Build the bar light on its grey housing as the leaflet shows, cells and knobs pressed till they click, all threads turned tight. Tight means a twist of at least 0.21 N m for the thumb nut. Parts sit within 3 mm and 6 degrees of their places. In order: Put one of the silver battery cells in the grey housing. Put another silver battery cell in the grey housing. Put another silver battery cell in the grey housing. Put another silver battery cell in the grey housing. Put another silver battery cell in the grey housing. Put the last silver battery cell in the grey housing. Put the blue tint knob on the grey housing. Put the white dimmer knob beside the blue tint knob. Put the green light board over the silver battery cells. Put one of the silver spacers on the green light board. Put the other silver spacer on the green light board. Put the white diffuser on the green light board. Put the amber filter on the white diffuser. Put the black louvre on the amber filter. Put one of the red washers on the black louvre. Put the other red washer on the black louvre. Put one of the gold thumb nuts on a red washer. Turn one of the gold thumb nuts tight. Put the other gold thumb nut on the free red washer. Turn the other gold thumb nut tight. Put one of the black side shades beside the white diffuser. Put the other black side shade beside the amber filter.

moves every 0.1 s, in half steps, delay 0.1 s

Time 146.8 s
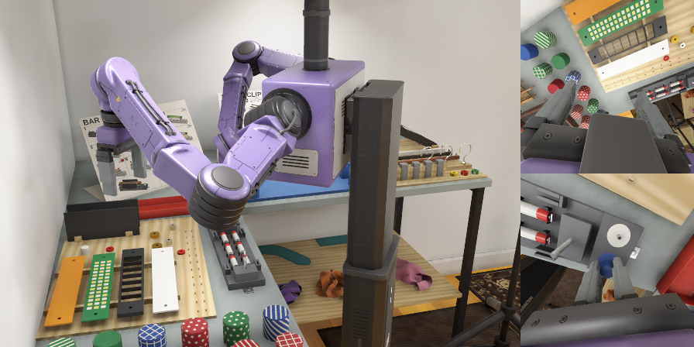C521 R477672607501600501430500572021e496567671 L429607508500600500539500592094e486592454

hold
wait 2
R504504500
R504508500
R504512500
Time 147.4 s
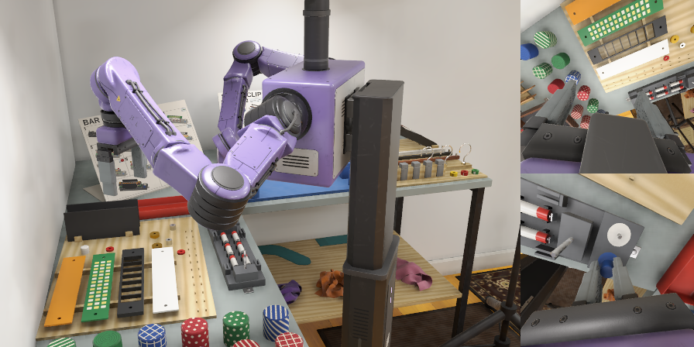C521 R477672607501600501430500572021e496567671 L429607508500600500539500592094e486592454

R504514500
hold
R504502500
hold
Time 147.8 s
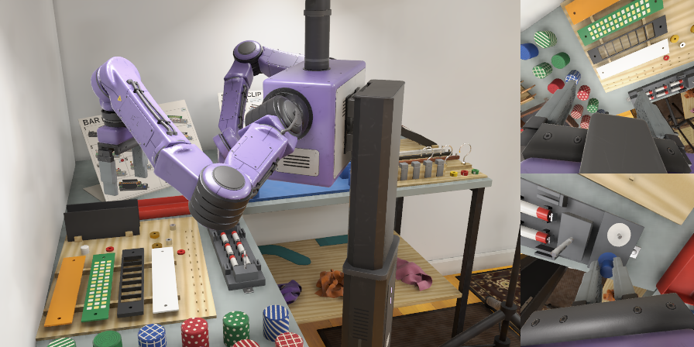C521 R477672607500600501430500571021e496566671 L429607508500600500539500592094e486592454

hold
hold
hold
hold
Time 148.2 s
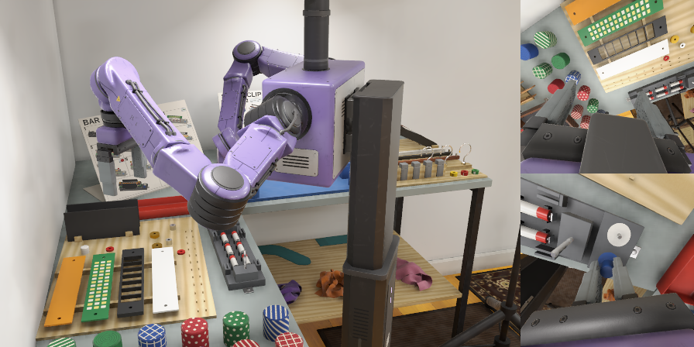C521 R477672607501600500430500572021e496566671 L429607508500600500539500592094e486592454

R502504500
R500504498498502502500
hold
R502504496
R506504496
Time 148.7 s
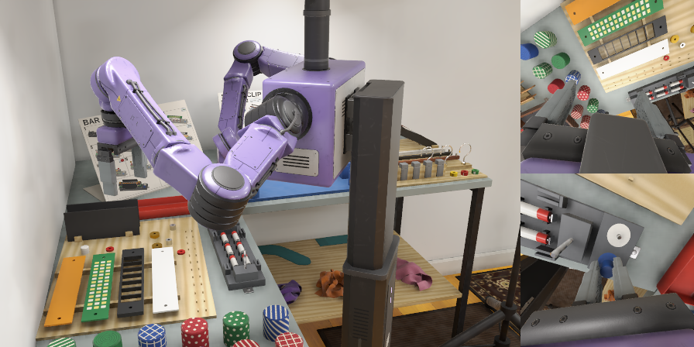C521 R477672607500600500431500572021e496566671 L429607508500600500539500592094e486592454

R508504498
R510504501
R508504504
hold
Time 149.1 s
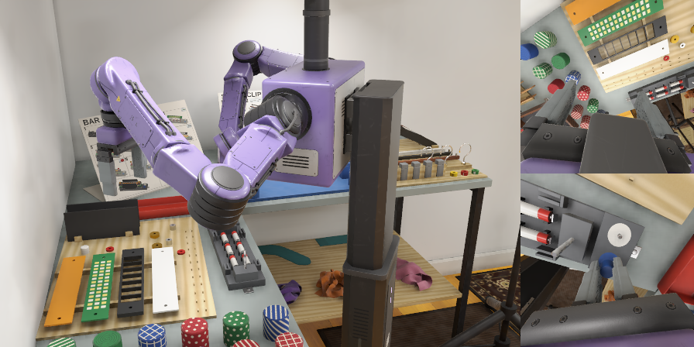C521 R478672606500600500431500572021e496566671 L429607508500600500539500592094e486592454

R502504506
R500504504
R498504502
R498504500
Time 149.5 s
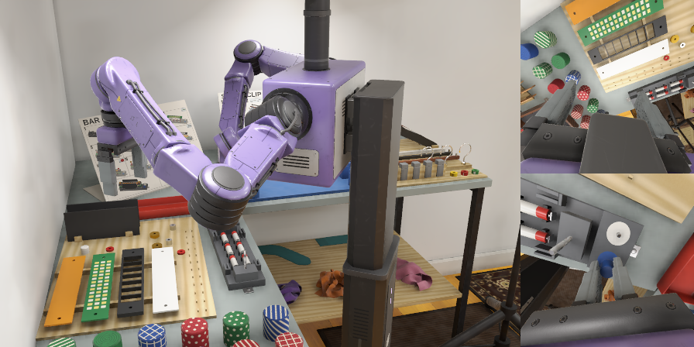C521 R478672607500600500431500572021e497566672 L429607508500600500539500592094e486592454

R498504496
R502506496
R506506496
hold
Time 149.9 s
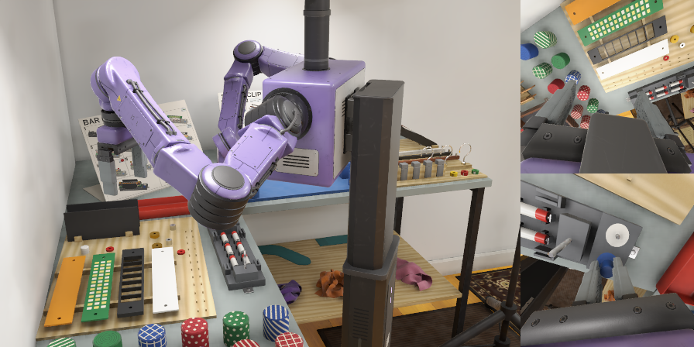C521 R477672607500600500431500572021e496566671 L429607508500600500539500592094e486592454

hold
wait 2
R506502500
R506500500
hold
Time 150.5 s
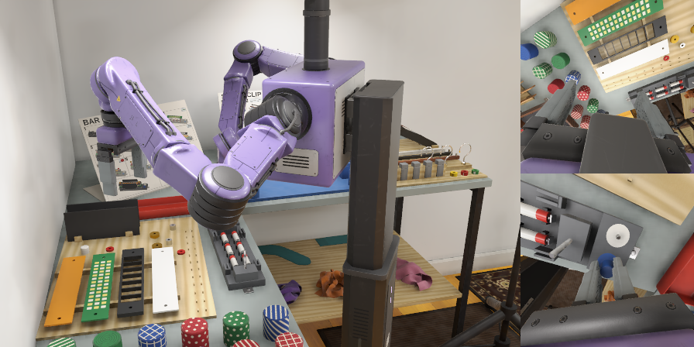C521 R477672607500600500431500572021e496566671 L429607508500600500539500592094e486592454

hold
hold
hold
hold
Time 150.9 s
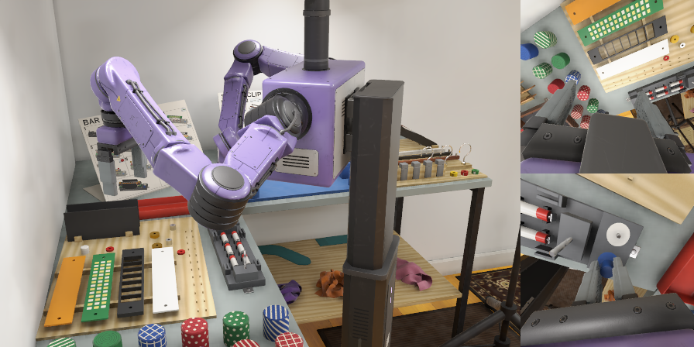C521 R477672607500600500431500572021e496566672 L429607508500600500539500592094e486592454

R504504498
R504506498
R504510500
R504514500
R504516500
R504502500
